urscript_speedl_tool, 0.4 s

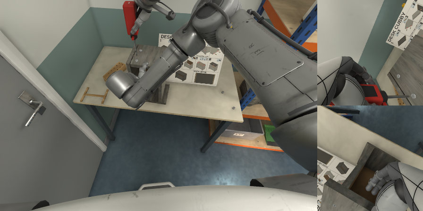R -53 486 530, 32 0 95, -1 100 0, 45, tips 14 20 134, 25 81 135, 7 81 135, -11 82 131. L -94 314 582, -54 84 5, -13 -3 -99, 35, tips 14 -24 134, 25 -76 136, 6 -76 135, -11 -75 131. Base. Head -5 56. Camera 1573, 0 83 56, 100 0 0

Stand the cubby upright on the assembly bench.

speedl(in_tool([-0.041, 0.019, -0.036, -0.05, -0.04, 0.64]), a=5) # right
rq_move(144) # right
set_thumb([0.000, 0.000, 0.000]) # right
set_index([0.000, 0.000, 0.000]) # right
set_middle([0.000, 0.000, 0.000]) # right
set_ring([0.000, 0.000, 0.000]) # right
speedl(in_tool([-0.001, 0.000, 0.001, 0.00, 0.00, 0.00]), a=5) # left
rq_move(205) # left
set_thumb([0.000, 0.000, 0.000]) # left
set_index([0.000, 0.000, 0.000]) # left
set_middle([0.000, 0.000, 0.000]) # left
set_ring([0.000, 0.000, 0.000]) # left
set_base([0.000, 0.000, 0.000])
set_head([0.00, 0.00])
